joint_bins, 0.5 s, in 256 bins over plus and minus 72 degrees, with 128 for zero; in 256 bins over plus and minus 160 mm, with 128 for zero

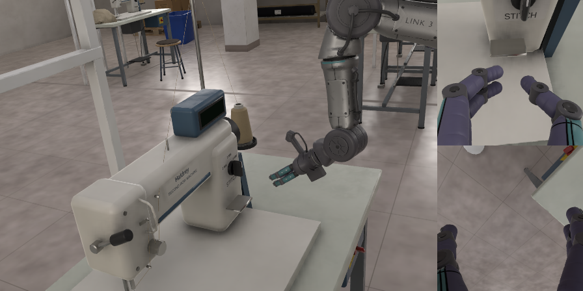R joints 141 -3 47 84 -28 -67 -38, 326 8 1130, 0 0 -100, 0 100 0, 83, tips 0 -50 96, 8 49 97, -8 49 97. L joints 126 50 -39 117 155 -62 -86, 227 493 941, 62 52 -59, 60 -80 -6, 14, tips 0 14 96, 8 -11 97, -8 -11 97. Torso joints 412. Camera -504 793 1371, 89 -22 -40, -29 -95 -11

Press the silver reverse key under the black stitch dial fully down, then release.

128 128 128 129 128 129 128 255 128 128 128 128 128 128 128 128 128 102 151 171 110 139 117 108 32 128 129 130 128 122 130 128 122 130 130
